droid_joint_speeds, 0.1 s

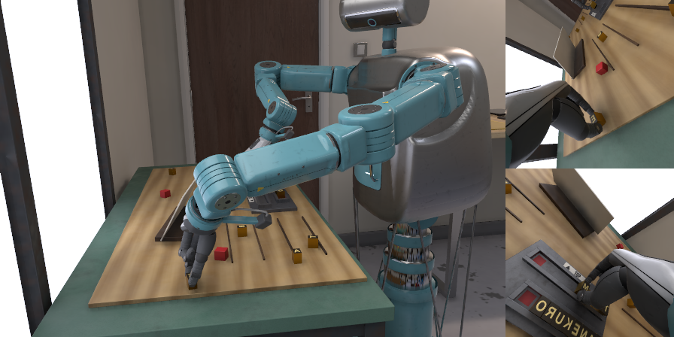R joints 106 25 -112 121 56 -78 105, 444 -70 53, -13 -2 -99, 99 -3 -13, 9, tips 16 29 124, 16 61 125, 6 45 63. L joints 85 44 -81 32 125 -70 -105, 630 421 34, 26 6 -96, -23 97 0, 10, tips 15 -28 124, 15 -63 126, 7 -44 74. Torso joints 270. Base. Camera 587 1141 401, -10 -97 -24, -99 12 -4

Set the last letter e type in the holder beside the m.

[-0.08, -0.04, -0.15, 0.25, -0.55, -0.23, 0.40, 1.00, 0.000, 0.000, 0.000, 0.000, 0.000, 0.000, 0.000, 0.000, 0.000, 0.00, 0.00, 0.00, 0.00, 0.00, 0.00, 0.00, 1.00, 0.000, 0.031, -0.009, 0.000, -0.019, -0.009, 0.000, 0.000, 0.000, 0.000, 0.000, 0.000, 0.00]
